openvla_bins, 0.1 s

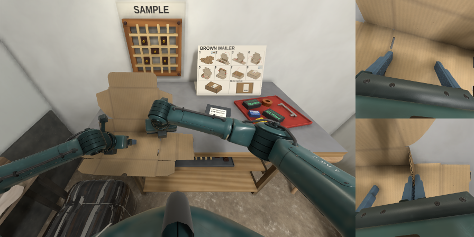R -69 63 606, -8 39 92, 99 -9 13, 3. L -245 102 607, 1 16 99, 100 1 -1, 100. Base. Head 0 42. Camera 1350, 0 -74 -67

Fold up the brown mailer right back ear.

128 131 128 140 128 128 0 128 128 128 128 128 128 231 128 128 128 128 128
